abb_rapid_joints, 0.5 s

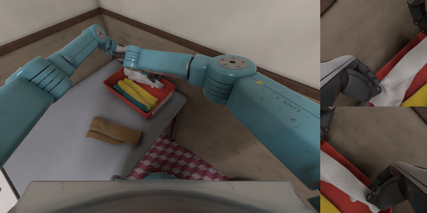R joints 85 -11 -94 53 43 -91 108, 591 28 105, 4 0 -100, 77 -64 3, 1, tips 14 40 123, 21 56 125, 4 57 125. L joints 80 13 -60 29 83 -54 -38, 703 168 105, 0 -4 -100, -75 66 -3, 0, tips 17 -43 123, 21 -57 125, 4 -57 124. Torso joints 292. Base. Head 0 57. Camera 144 0 554, 54 0 -84, 0 -100 0
T_ROB_R: MoveAbsJ [85.1,-11.0,-94.2,53.0,43.3,-90.8,107.9], vmax, fine, tool0;
T_ROB_R: g_MoveTo 0.9;
T_ROB_R: Set_thumb [14.2,40.3,122.9];
T_ROB_R: Set_index [20.7,56.0,124.5];
T_ROB_R: Set_middle [3.9,56.5,124.6];
T_ROB_L: MoveAbsJ [79.8,13.5,-60.2,28.5,83.5,-54.3,-38.0], vmax, fine, tool0;
T_ROB_L: g_MoveTo 0.0;
T_ROB_L: Set_thumb [16.6,-42.9,122.6];
T_ROB_L: Set_index [21.2,-56.9,125.0];
T_ROB_L: Set_middle [3.9,-56.9,123.6];
Set_torso [292.5];
Set_base [0.0,0.0,0.0];
Set_head [0.0,57.3];

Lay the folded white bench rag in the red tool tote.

T_ROB_R: MoveAbsJ [82.8,-11.1,-95.0,56.5,41.9,-92.5,111.7], vmax, fine, tool0;
T_ROB_R: g_MoveTo 0.0;
T_ROB_R: Set_thumb [17.1,51.6,118.7];
T_ROB_R: Set_index [20.3,48.8,121.9];
T_ROB_R: Set_middle [4.1,53.0,123.2];
T_ROB_L: MoveAbsJ [74.6,21.0,-61.3,43.2,81.0,-53.1,-30.7], vmax, fine, tool0;
T_ROB_L: Set_thumb [16.6,-52.9,118.6];
T_ROB_L: Set_index [20.6,-48.1,121.8];
T_ROB_L: Set_middle [4.1,-55.4,123.0];
